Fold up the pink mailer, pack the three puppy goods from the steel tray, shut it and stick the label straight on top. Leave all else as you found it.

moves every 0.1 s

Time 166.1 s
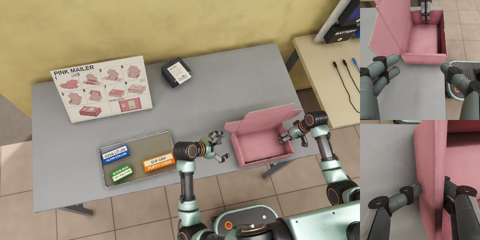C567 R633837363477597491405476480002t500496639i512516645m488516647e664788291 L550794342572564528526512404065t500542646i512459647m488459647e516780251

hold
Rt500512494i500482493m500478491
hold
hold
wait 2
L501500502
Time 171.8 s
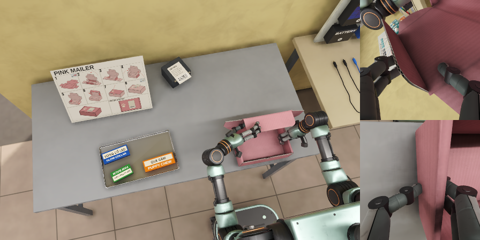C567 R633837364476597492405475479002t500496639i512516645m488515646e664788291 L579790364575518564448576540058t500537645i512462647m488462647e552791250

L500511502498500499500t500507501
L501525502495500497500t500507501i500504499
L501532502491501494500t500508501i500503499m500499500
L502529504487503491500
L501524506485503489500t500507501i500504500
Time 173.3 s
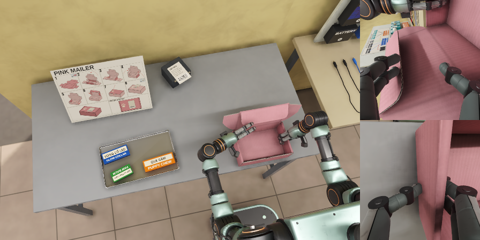C567 R633837364476597492405475479002t500496639i512516645m488515646e664788291 L580808367582519553473596507063t500540645i512461647m488458647e549789259

Lm500501500
L501499500502500502500m500502500
L501495498507499505500m500503500
L501492497511499508500
L501490496513499509500m500503500
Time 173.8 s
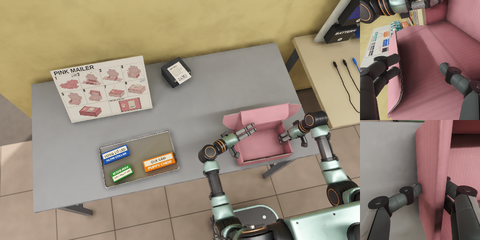C567 R633837364476597492405475479002t500496639i512516645m488515646e664788291 L580806366581519556467593516064t500540645i512460647m488458647e550790256

L500487497513499509500m500503500
L500483498513498509500m500504500
L500476498512498509500
L500469499511498508500
L500470501505499504500t500501500
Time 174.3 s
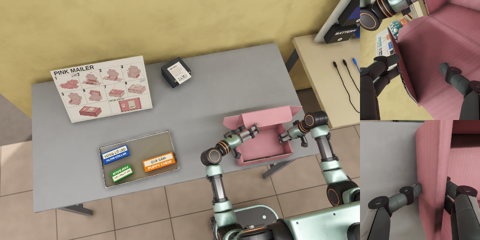C567 R633837364476597492405475479002t500497639i512516645m488515646e664788291 L579795364576519563452581534062t500540645i512460647m488461647e551790251

L500479503496501498500m500500499
L501487505489503493500i500499500m500498500
L501491506486503492500t500501500
L500491504487503492500t500501500m500497500
L498491502488503493500
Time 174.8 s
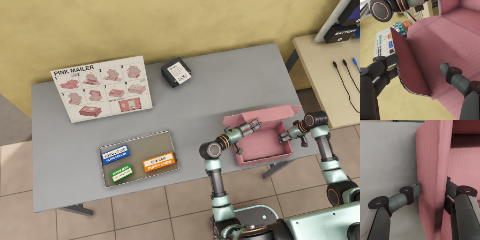C567 R633837364476597492405475479002t500497639i512516645m488515646e664788291 L579787366580521557461589522064t500541645i512459647m488460647e549790257

L492491497492503495500m500499500
L483491490
L474491483499500499500
L467491479
L463490476
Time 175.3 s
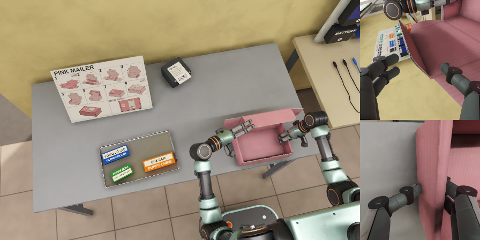C567 R633837364476597492405475479002t500497639i512516645m488515646e664788291 L569782359582521553466593516065t500542645i512459647m488459647e534788252

L459490474
L457490472
L455490470
L463492476
L482496489
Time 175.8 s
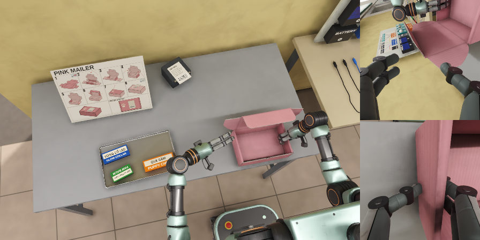C567 R633837364477597492405475479002t500496639i512516645m488515646e664788291 L546777345582521553466593516065t500542645i512459647m488459647e504771235

hold
hold
hold
hold
R502504499t500506497i500490497m500489496
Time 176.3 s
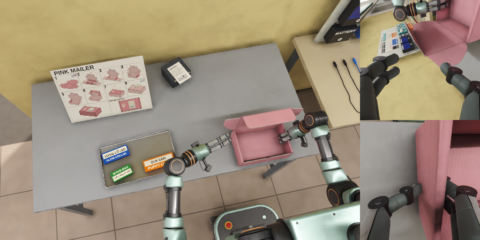C567 R633837364476597492405475479002t500496639i512516645m488515646e664788291 L545777344582521553466593516065t500542645i512459647m488459647e502770235

R502500498t500501500i500499500m500499500
R502499499t500499500i500501500m500501500
Rt500498500i500503500m500503500
Rt500497500i500503500m500503500
Rt500496500i500503499m500503499
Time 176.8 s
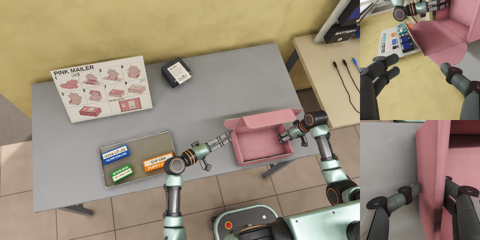C567 R633837364477597491405476480009t500494640i512520646m488519647e664788291 L545777345582521553466593516065t500542645i512459647m488459647e502770234

hold
Rt500494502i500501500m500502500
Rt500491504i500499501
R501498499t500489504i500501501m500502500
R503488498504500501500t500490503m500502500
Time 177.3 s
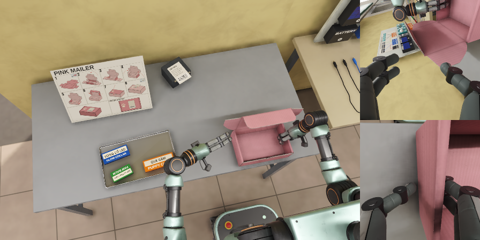C567 R633837363477597491405476480021t500484643i512521646m488521647e664788291 L545777345582521553466593516065t500542645i512459647m488459647e502770234

R504476497508500502500t500491502i500503500m500503500
R504468496510500502500i500503500
R503463495510500502500t500495501i500504500m500504500
R502459494511500503500
R502458495510501503500m500502500
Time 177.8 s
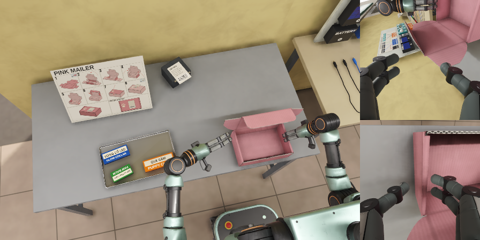C567 R634820362474596509406476476035t500474645i512525646m488526647e665789283 L546777345582521553466593516065t500542645i512459647m488459647e502770234

R499473496503507504500
R496489498495513505500m500499500 L501499500499500500500
R494499498490515506500 L499502502493498498500
R494500499489516506500t500501500 L498505504486495496500i500501500
R494501498490516507500i500499500 L497506505482494495500
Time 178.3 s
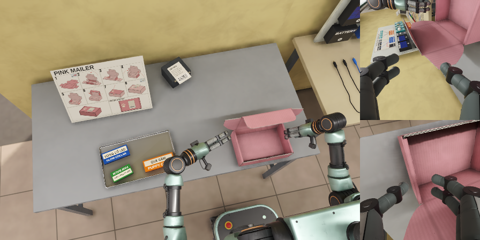C567 R632813361468594508405468498036t500473645i512526646m488525647e666789285 L545778346581524554468595506065t500542645i512459647m488459647e503770235

R494500497490516507500t500501500i500501500 L497505506482494494500
R493500497490516506500i500499500 L497506506482494494500
R493500498490516506500i500501500 L497506507482494495500t500499500
R492500498490516507500t500503499i500497499m500497499 L496507508482494495500m500501500
R492500498490516507500t500501500i500498500m500498500 L496506510482494495500
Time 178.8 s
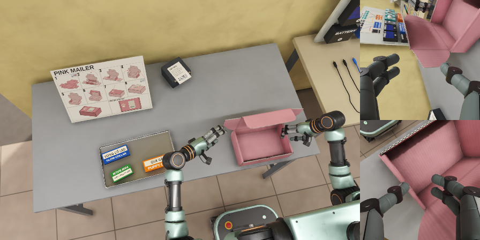C567 R628813360458591502414460531034t500475645i512526646m488525646e668789286 L542782350578533553479594471065t500541645i512460647m488459647e505773240

R492500497490516506500t500503500m500498500 L496506510482494495500t500496500i500503500m500503500
R492500497490516506500t500500501i500499501 L496506510482494495500t500499500i500501500m500501500
R491500497490516507500t500502500i500499500m500498500 L496507511482494495500m500501500
R491500497490516507500t500499500i500501500m500501500 L496507512482494495500
R491501497490516506500i500499500m500500501 L496507512482494495500
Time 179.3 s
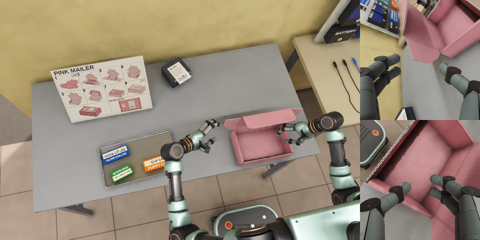C567 R622813359448586500433459562029t500477645i512524646m488523646e669789286 L540787356576543548493580440062t500540645i512461647m488461647e509776251

R491501497490516506500t500499500m500500501 L496507512483494495500i500501500m500501500
R490500496490516506500i500498500m500499500 L495507513482494495500
R490500496490516507500i500500501 L495507514482494495500
R489500497490516507500t500501500i500499500 L495507515482494495500
R490500497490516506500m500499500 L495507515482494495500t500499500m500501500
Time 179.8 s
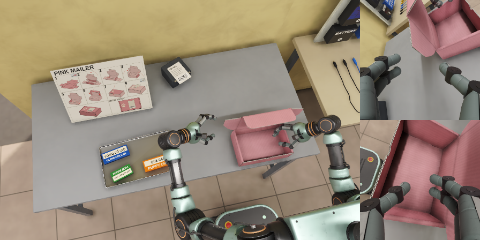C567 R617814358439579501459467585030t500476645i512523647m488522647e669790282 L537791363576550541507557418061t500540645i512462647m488461647e513776264

R490500496490516506500t500504499i500496499m500496499 L495507515482493495500
R490501496491516506500t500501500i500499500m500499500 L496507517483494495500
R489505497492514506500 L498507525487495497500
R487512497493511505500 L502508535491497498500
R485527499496506503500m500501500 L511509543
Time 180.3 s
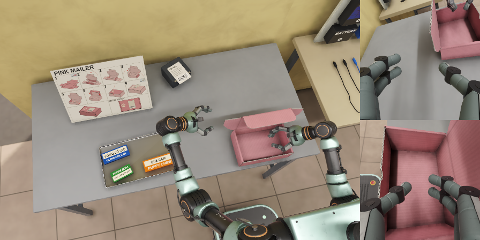C567 R610816356432573505485479597026t500478645i512521647m488521647e666790277 L535796376577554534519532407060t500539645i512462647m488462647e519772282

R483543499 L519510547499499500500
R486548499 L530515536
R490542499 L537519519
R495531500 L537519508
R497524499 L533517504
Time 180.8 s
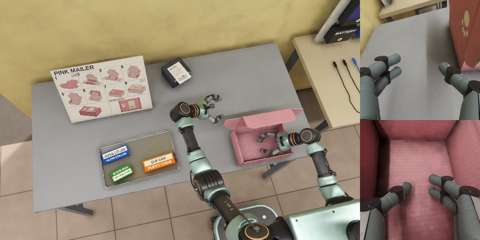C567 R603838357431573505487481597027t500478645i512521647m488521646e661790276 L550804391577554534519531407060t500539645i512462647m488462647e531767296

R499513499 L520510492
R501508499 L507503478
L499499467
Rt500497502 L499498463
Rt500496502 L506500463
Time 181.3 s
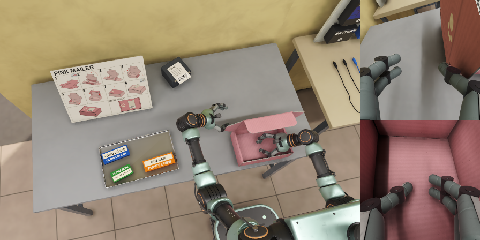C567 R603839357431572505487481597025t500480644i512521647m488521646e661790277 L555806380576555535520531407059t500538645i512462647m488462647e533777284

L512501469
Rt500495503 L510501481
hold
Rt500495503 Lt500504501
Rt500494503
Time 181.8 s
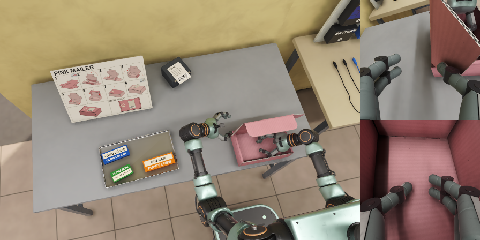C567 R603839357431572505487481597025t500479645i512521647m488521646e661790277 L558807371576554535520531407057t500536645i512462647m488462647e534782275

L503500499t500505501
L513501493496500499500
Rt500494503 L524501489492500498500t500501500i500503500m500503500
L529499492488500497500t500497500
L528498498486500497500t500492499i500506499m500506499
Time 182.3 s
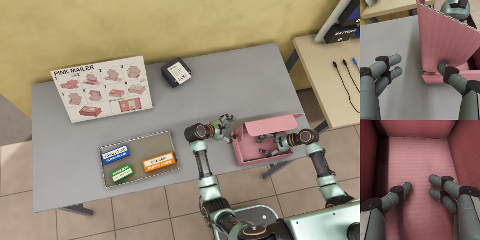C567 R603839357431572505487481597026t500479646i512521647m488521646e661790277 L565807368578556529520522404055t500535645i512463647m488464647e539783274

Rt500493502 L522498502487500497500t500484497i500512498m500512498
L515498504489500498500t500484496i500513498m500513498
Rt500492502 L510498504491500498500t500483495i500515497m500515497
L509498504492500498500t500505502i500498501m500500501
L509498504493500498500t500505503i500498502
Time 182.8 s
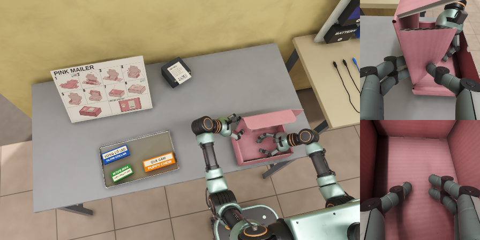C567 R603839357431572505487481597026t500478645i512521647m488521646e661790277 L573807368580557518520502402024t500518642i512477645m488477645e544781281

L510497505493500499500t500504502i500498501m500498501
L509497507494500499500t500498500
Rt500492502 L508497508494500499500t500496500i500503500m500503500
L506497508495500499500t500497500i500503500
L506498508496500499500t500497500
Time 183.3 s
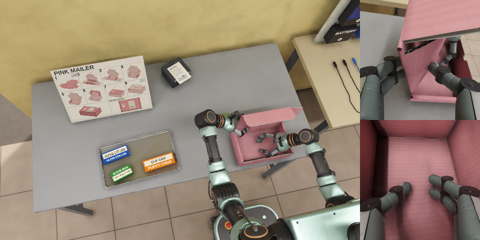C567 R603839357431572505487481597027t500478645i512521647m488521646e661790277 L577805371581557511520491402028t500521644i512476646m488476646e546778288

L505499508496500499500t500497500i500503500m500503500
Rt500492503 L504499508497500499500t500497500
L503500507497499499500t500497500i500503500m500503500
L503501507t500496499i500503499m500503499
L503501507498500500500t500495499i500504499m500503499
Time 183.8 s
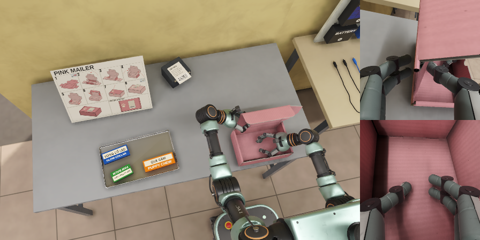C567 R603839357431572505487481597027t500478645i512521647m488521646e661790277 L579805375582556508520485403021t500518644i512479646m488480646e547774292

L503501507497500500500t500494498i500504499m500504499
Li500504500m500504500
Lt500495499i500504500m500504500
Lt500494498i500504499m500504499
Lt500493499i500504499m500504499
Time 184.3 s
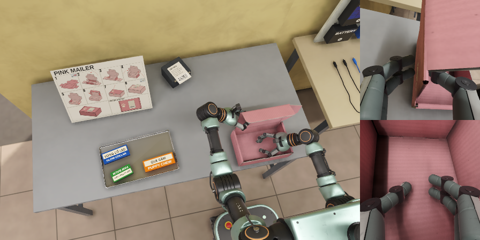C567 R603839357431572505487481597027t500478645i512521647m488521646e661790277 L579806377582556507520482404010t500512643i512485645m488485645e547773295

Rt500491503 Lt500493498i500505499m500505499
Lt500493498i500505499m500505499
Lt500492497i500505498m500506498
L500500503501500500500t500491497i500506498m500507498
L499500507503500501500t500490496i500507498m500508498
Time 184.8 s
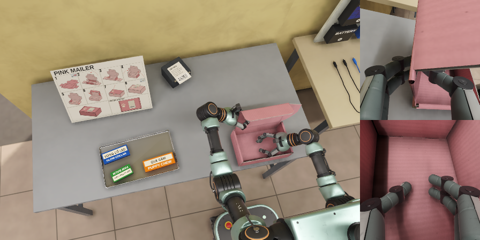C567 R603839357431572505487481597027t500478646i512521647m488521646e661790277 L579806377582556508520484403005t500510643i512488645m488488645e547773295

L498500509504500501500
Rt500492502 L498501510505500501500t500492496i500506498m500506498
L498501511505500501500t500496498i500503499m500502499
L498501511505500501500t500499500i500501500m500499500
L498501512505500501500t500501500i500500499m500497500
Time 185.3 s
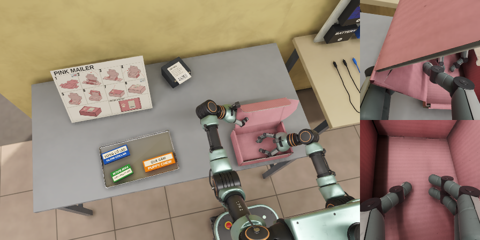C567 R603839357431572506487480597026t500478645i512521647m488521646e661790277 L578806382581557512520492402007t500512644i512486646m488489645e546770297

L498501512505500501500t500501499i500498499m500495500
L498502512504500501500t500498499i500500499m500498500
L498504513t500498499i500498500m500497500
L498505514501499500500t500507500i500491501m500491501
L498506515t500510500i500488501m500490502
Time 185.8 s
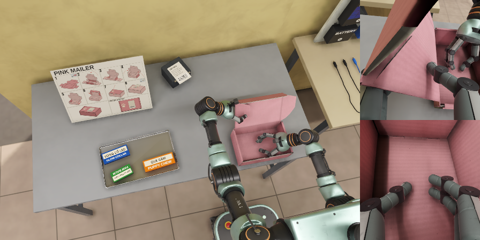C567 R603839357431572506487480597026t500478645i512521647m488521646e661790277 L577808388581557514520496402022t500521645i512481646m488482645e545766302

L498507514t500510500i500487501m500491502
L498509513t500509500i500493501m500493501
L498504506t500510500i500495500m500492500
L498494494t500508500m500494500
L497488483t500508500i500495500m500493500
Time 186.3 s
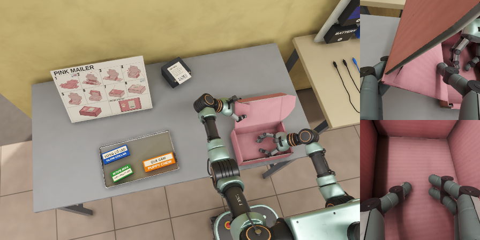C567 R603839357431572505488481597027t500478645i512521647m488521646e661790277 L576807390581557515520496402049t500537645i512470646m488471646e544761306

L494486474t500505500
L491488469t500505500i500495500m500494500
L486493461501500500500
L480497461502501500500t500503500i500496500m500495500
L468497474502501500500t500499501i500497500
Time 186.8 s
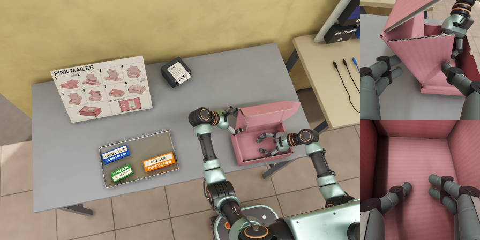C567 R603839357431572506488480597026t500478645i512521647m488521646e661790277 L568803373580557516521499402062t500543645i512464646m488464646e541776288

L459492489t500497500
L455483495501500500500t500496500
L461479495t500497500
L478486496
hold
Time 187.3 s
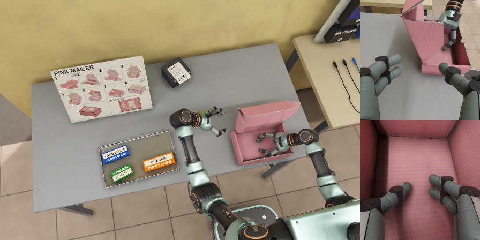C567 R603839357431572506487480597026t500478645i512521647m488521646e661790277 L550796371580557517521501402059t500539645i512463646m488462646e528774286

hold
R504494498 L503503491501500502500t500499500i500501500m500502500
R507479498 L505507481502499505500t500497500i500503500m500503500
R510460498t500495502 L506508474503498506500t500487498i500509499m500509499
R515450496t500504499 L506507473504499506500t500495500i500505500m500505500
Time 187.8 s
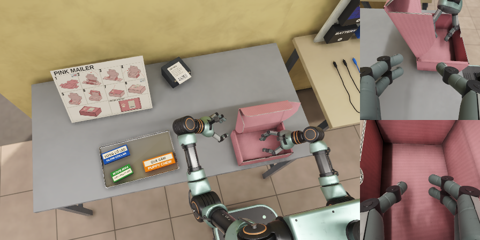C567 R606828357432573506487480597034t500470648i512521647m488521646e662790275 L552799364576562521522505403047t500532645i512468646m488467646e528778278

R517451495t500506498 L506508473503499506500t500496500i500505500m500505500
R517458496t500503498i500503500m500503500 L506508475503499506500t500496500i500504500m500504500
R514472498t500501499 L506508476503499506500t500486497i500511498m500511498
R510483500t500498500i500504500m500504500 L506509475503499506500t500496501i500504501m500504501
R508490500t500497500i500503500m500504500 L506509475503498506500t500499501i500503501m500503501
